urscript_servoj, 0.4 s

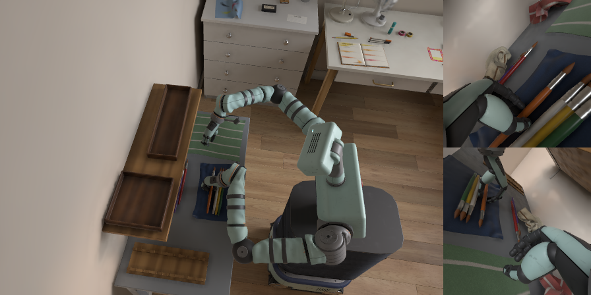R joints 82 74 -43 94 121 -75 4, 631 -221 868, 4 5 -100, 59 81 7, 16, tips 13 25 104, 18 53 105, 4 54 106. L joints 90 29 -51 100 82 -125 115, 596 -16 815, 0 0 -100, -100 3 0, 16, tips 12 -24 105, 18 -53 106, 3 -53 105. Torso joints 85. Base. Camera 523 629 2111, 3 -55 -83, -99 -12 4
servoj([1.4312, 1.2864, -0.7557, 1.6418, 2.1045, -1.3061, 0.0747]) # right
rq_move(205) # right
set_thumb([0.013, 0.025, 0.104]) # right
set_index([0.018, 0.053, 0.105]) # right
set_middle([0.004, 0.054, 0.106]) # right
servoj([1.5750, 0.5013, -0.8882, 1.7379, 1.4233, -2.1892, 2.0071]) # left
rq_move(204) # left
set_thumb([0.012, -0.024, 0.105]) # left
set_index([0.018, -0.053, 0.106]) # left
set_middle([0.003, -0.053, 0.105]) # left
set_torso([0.085])
set_base([0.000, 0.000, 0.0000])

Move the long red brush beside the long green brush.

rq_move(204) # right
set_middle([0.004, 0.053, 0.106]) # right
servoj([1.5899, 0.5031, -0.8821, 1.7344, 1.4441, -2.2015, 2.0117]) # left
rq_move(198) # left
set_thumb([0.012, -0.023, 0.105]) # left
set_index([0.018, -0.054, 0.106]) # left
set_middle([0.003, -0.054, 0.105]) # left
set_base([0.000, 0.000, -0.0005])
